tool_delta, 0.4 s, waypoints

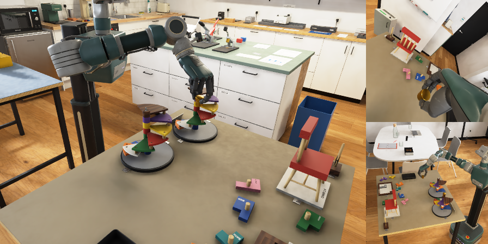R 67 325 770, 0 100 0, 75 0 -67, 21, tips 15 27 124, 24 63 125, 5 63 125, -10 43 56, -22 42 51. Base. Camera 623, 2 48 88, 100 -4 0

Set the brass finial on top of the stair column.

R501499499500500500486t502526491i497484494m500488495r500500500l501499500 B454459500
